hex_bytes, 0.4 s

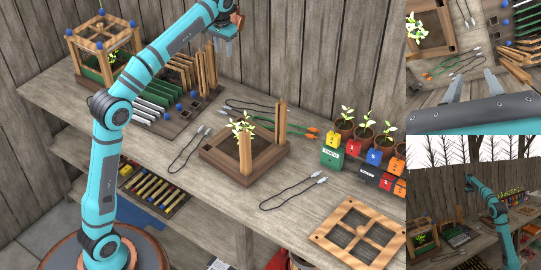R -16 1119 1647, 0 100 0, -76 0 65, 46. Base. Camera 2298, -6 69 73, 100 9 0

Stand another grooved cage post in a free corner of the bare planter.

751C778A580480C73795D800800800
